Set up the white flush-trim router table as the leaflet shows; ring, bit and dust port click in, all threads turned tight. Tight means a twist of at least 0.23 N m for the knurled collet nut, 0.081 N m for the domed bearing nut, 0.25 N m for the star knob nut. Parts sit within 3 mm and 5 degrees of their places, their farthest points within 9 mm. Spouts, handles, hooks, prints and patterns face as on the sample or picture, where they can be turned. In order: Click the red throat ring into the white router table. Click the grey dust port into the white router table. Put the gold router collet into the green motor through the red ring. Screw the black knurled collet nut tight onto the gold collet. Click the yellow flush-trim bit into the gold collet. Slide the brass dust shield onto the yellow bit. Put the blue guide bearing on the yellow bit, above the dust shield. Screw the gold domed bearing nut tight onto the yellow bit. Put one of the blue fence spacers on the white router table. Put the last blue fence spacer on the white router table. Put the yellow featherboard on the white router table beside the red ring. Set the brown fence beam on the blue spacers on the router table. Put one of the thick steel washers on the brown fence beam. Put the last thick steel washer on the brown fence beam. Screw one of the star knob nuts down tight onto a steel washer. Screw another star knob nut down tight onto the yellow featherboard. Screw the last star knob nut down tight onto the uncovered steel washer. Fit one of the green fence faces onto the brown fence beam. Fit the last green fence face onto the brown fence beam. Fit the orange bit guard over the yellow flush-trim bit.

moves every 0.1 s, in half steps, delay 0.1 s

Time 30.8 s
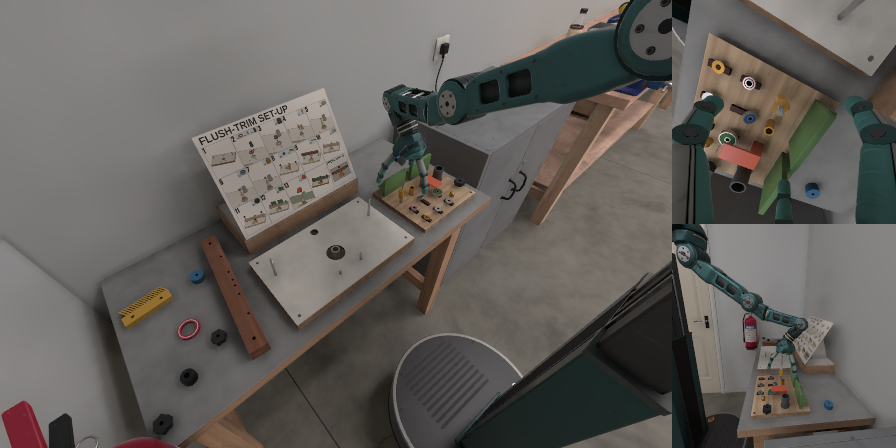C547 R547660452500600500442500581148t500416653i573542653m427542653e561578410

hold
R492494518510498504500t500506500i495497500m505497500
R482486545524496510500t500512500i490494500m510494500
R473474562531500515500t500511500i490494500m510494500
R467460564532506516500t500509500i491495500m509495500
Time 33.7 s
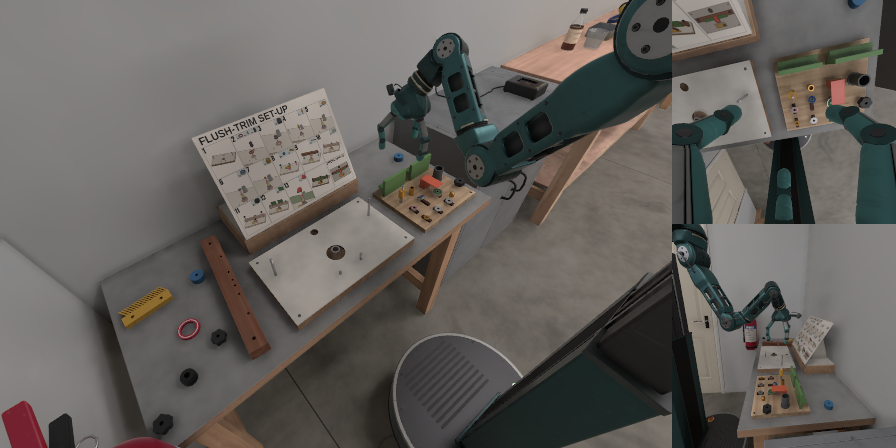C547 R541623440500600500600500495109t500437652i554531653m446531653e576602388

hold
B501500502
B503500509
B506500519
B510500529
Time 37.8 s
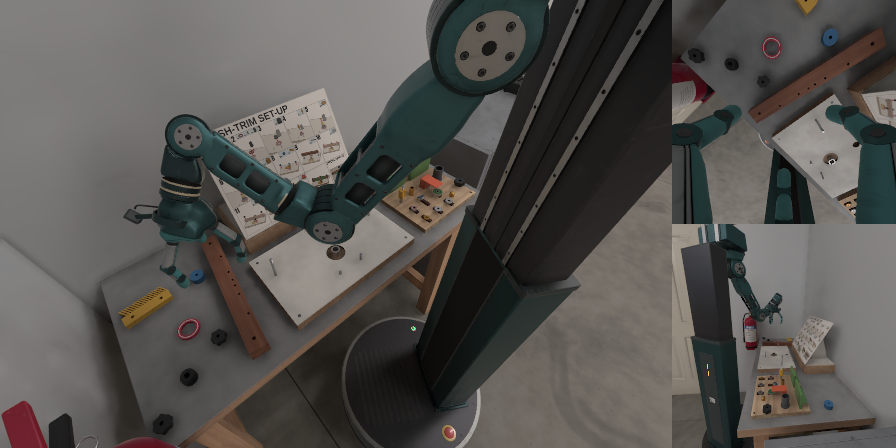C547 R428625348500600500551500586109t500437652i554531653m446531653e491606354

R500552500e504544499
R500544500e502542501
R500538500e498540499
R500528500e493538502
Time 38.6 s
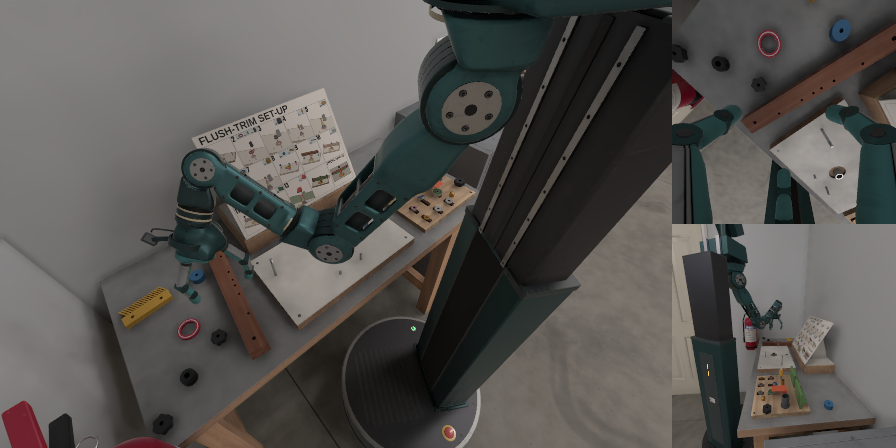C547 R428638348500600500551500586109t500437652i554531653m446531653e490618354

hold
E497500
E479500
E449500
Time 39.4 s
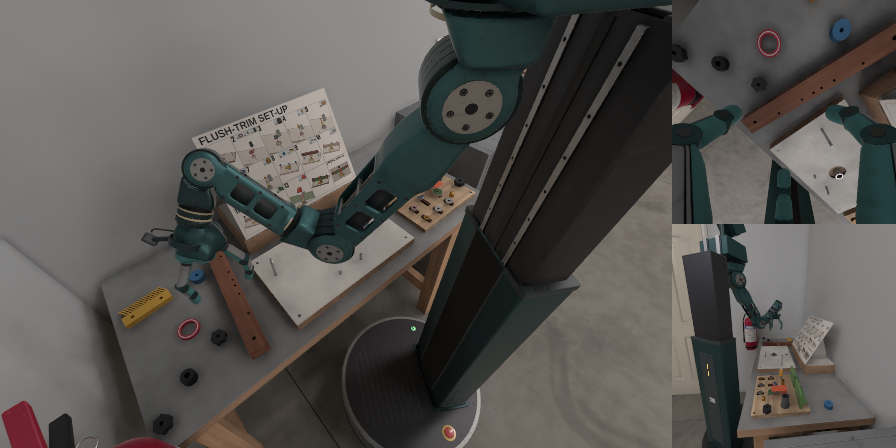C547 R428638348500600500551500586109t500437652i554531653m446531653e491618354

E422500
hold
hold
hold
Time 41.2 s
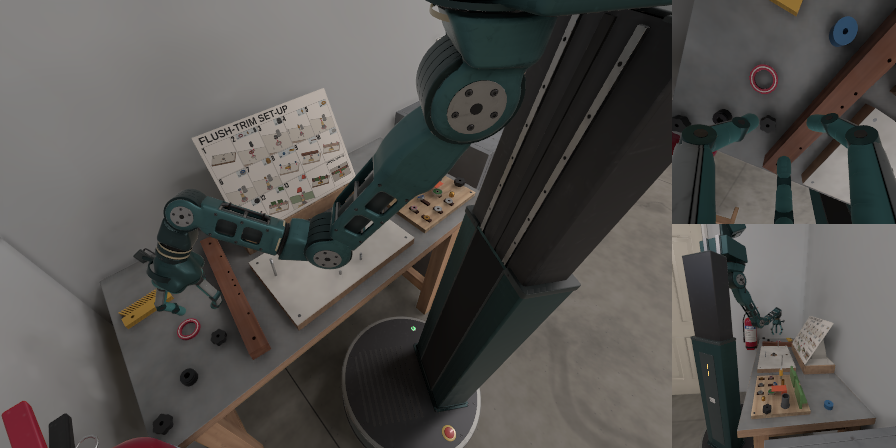C547 R410658343501600500581499558061t500461652i534519653m466519653e488617350

R449554485501534502500t500501500i498499500m502499500
R450552487501534502500t500509498i490494497m510494497
R453548488499532503500t500499501i504502501m496502501
R457542489499528503500
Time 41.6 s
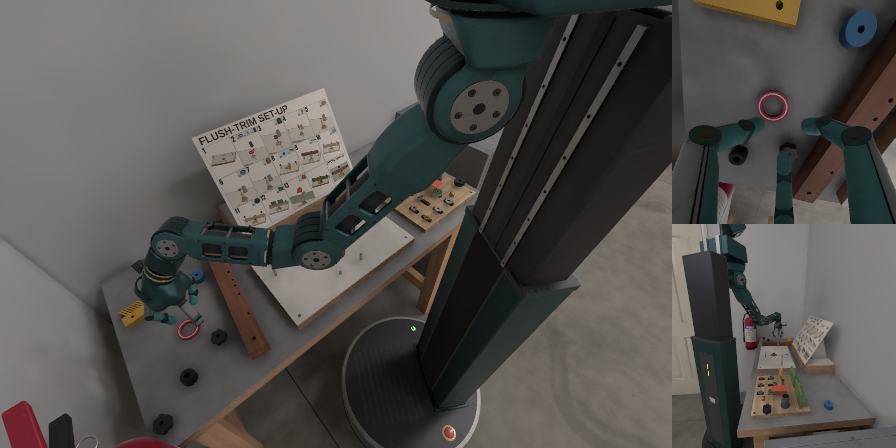C547 R399669340501600500593499537044t500468651i526515651m474515651e481612347

R471534492501518502500
R485526495501510502500
R495514498
R498504501
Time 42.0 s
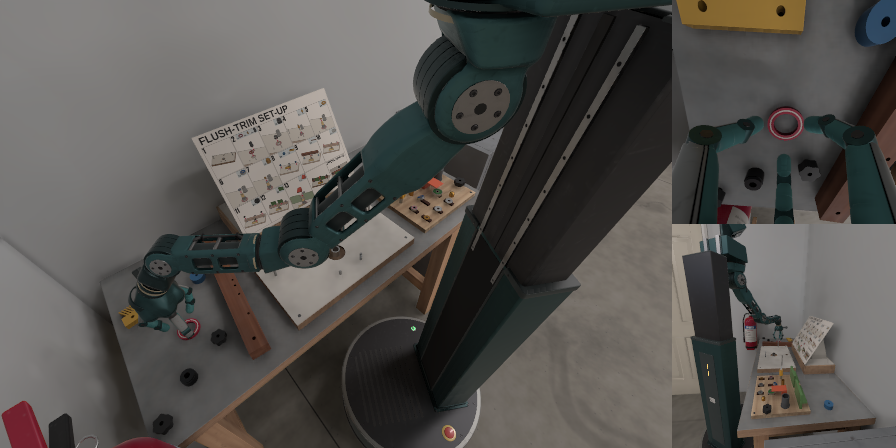C547 R395675339500600500596500528055t500464652i531518652m469518652e478609346

hold
hold
R503512503
R506524504
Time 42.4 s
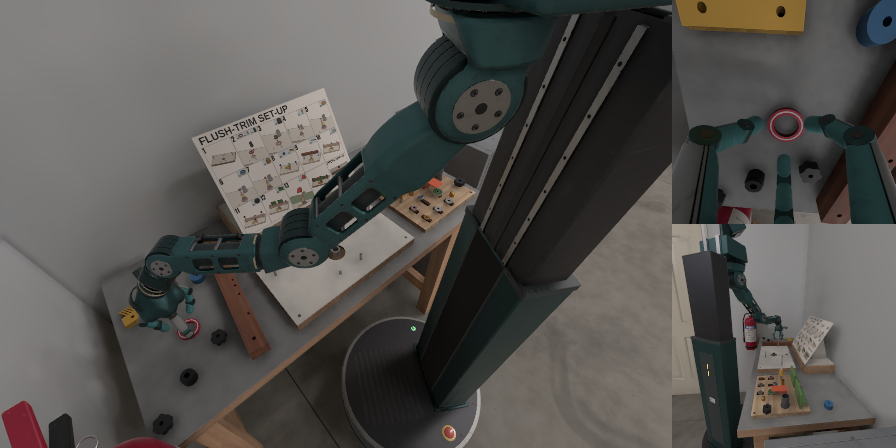C547 R395675339500600500596500528055t500464652i531518652m469518652e478610346

R506528504
R503524501500502500500
R500514500
hold
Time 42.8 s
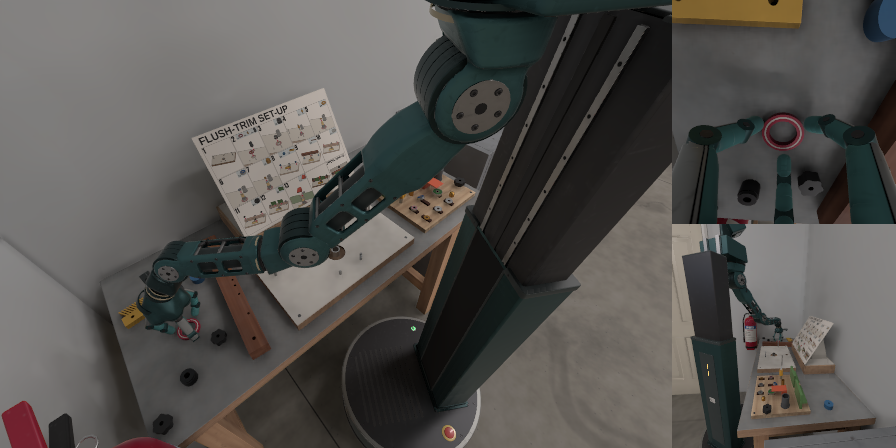C547 R396681340500600500596500527055t500464652i531518652m469518652e478609346

R500500500
Rt500503500i498499500m502499500
Rt500505500i496498500m504498500
Rt500505500
Rt500505500i496498500m504498500
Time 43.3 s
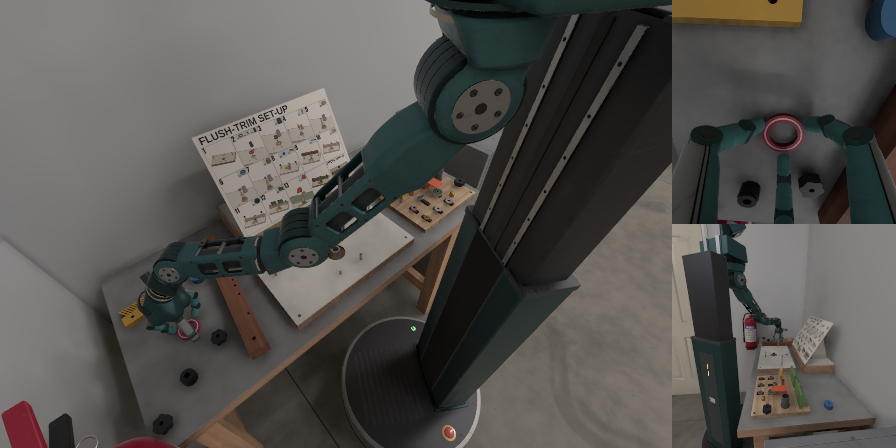C547 R396681340500600500596500527049t500467652i529516652m471517652e478609346

Rt500505500i496498500m504498500
Rt500505500i496498500m504498500
Rt500505500i496498500m504498500
Rt500506500i496498500m504497500
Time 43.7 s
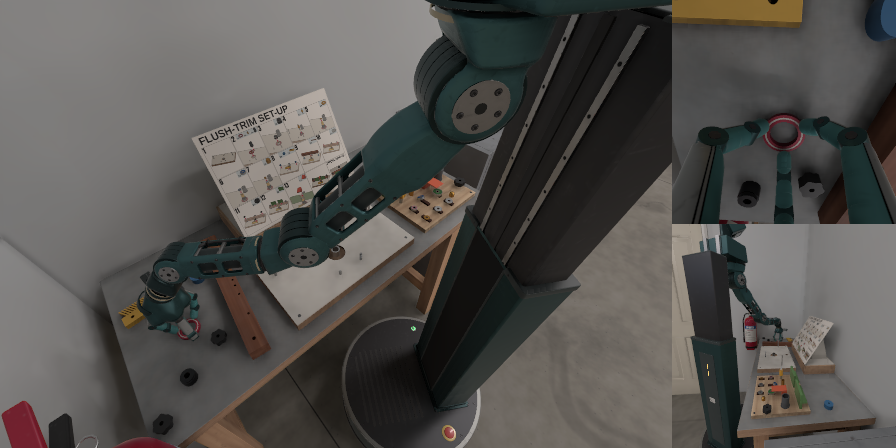C547 R396680340500600500596500527040t500473653i524514652m475515652e478609346

Rt500506500i501500500m504497500
Rt500505500m501500500
Rt500503498i495497498m505497498
Rt500506497i491495497m509495496
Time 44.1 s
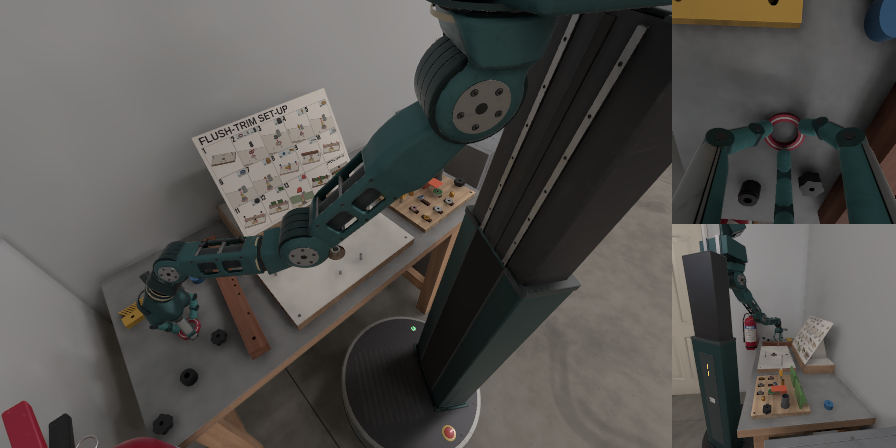C547 R396680340500600500596500527038t500476653i525514652m475515653e478609346

hold
hold
R500486500
R504470499500498500500
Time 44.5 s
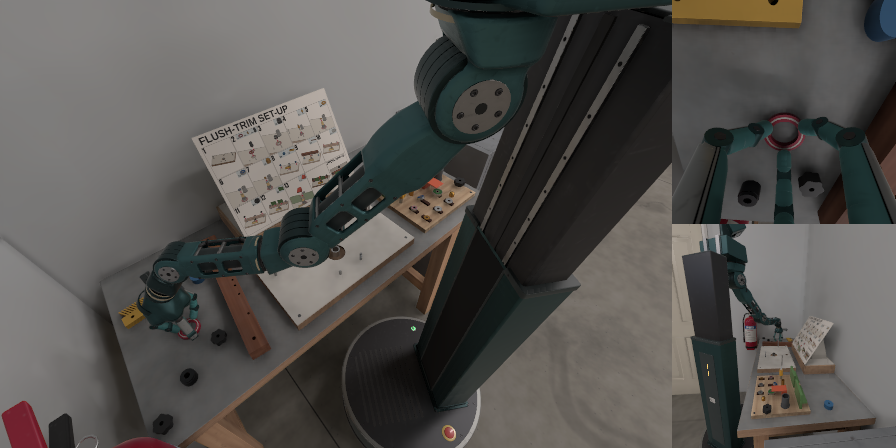C547 R396680340500600500596500527038t500476653i524514653m475514653e478610346

R518452495500494500500
R542446492500488500500
R570450486500482500500
R589460481499476498500
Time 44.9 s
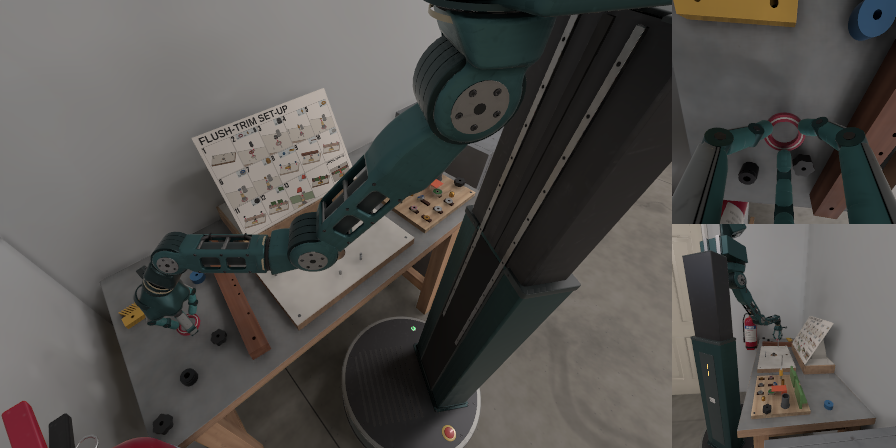C547 R402670339499600500594501533038t500476653i524514653m475514653e487616346

R593472479499476498500
R587480482499478498500
R568488487499482498500
R545492489499486498500
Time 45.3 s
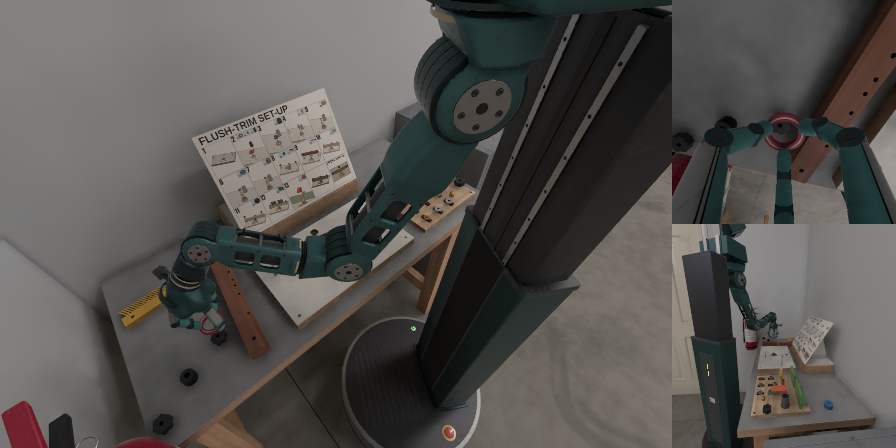C547 R420664335499600500588501548038t500476653i524514653m475514653e501624346

R521496494
hold
hold
hold
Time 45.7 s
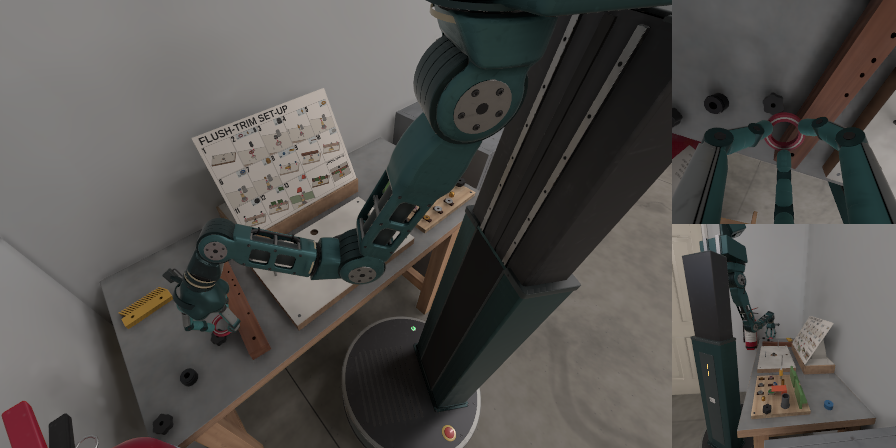C547 R425664334500600500586500552038t500476653i524514653m475514653e503625346

hold
B492500496
B479500490
B464501482
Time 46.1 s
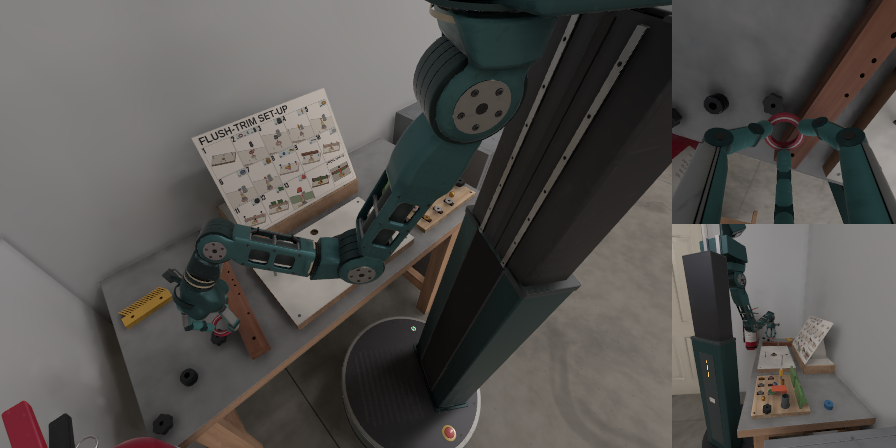C547 R426664335501600500586500551038t500476653i524514653m475514653e506625347

R512494502 B453501476
R512494504 B444501473
B439501471
B438502469
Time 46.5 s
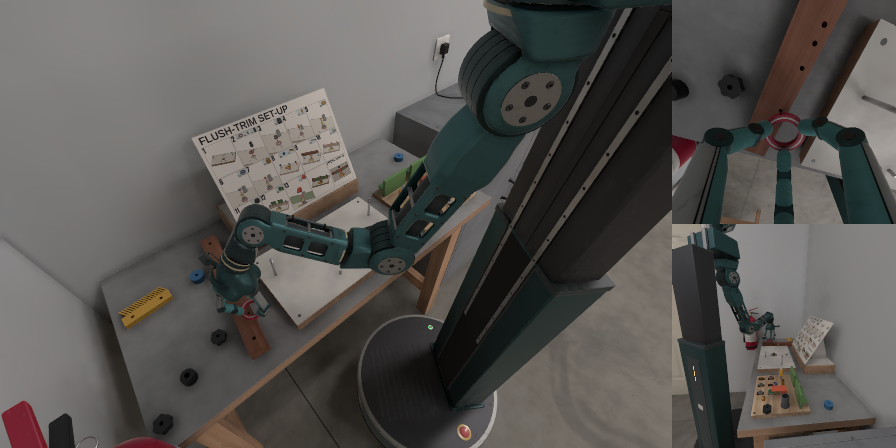C547 R446664347500600499589500545038t500476653i524514653m475514653e529625353

R497500499 B443502470
B450501475
B461501482
R496502498 B475500488
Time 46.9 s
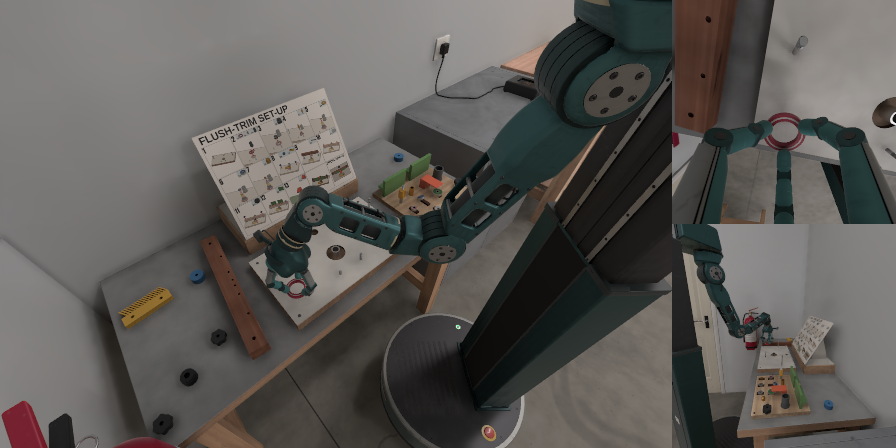C547 R470663358500600499593500537038t500476653i524514653m475514653e550625357

B490500495
hold
hold
hold
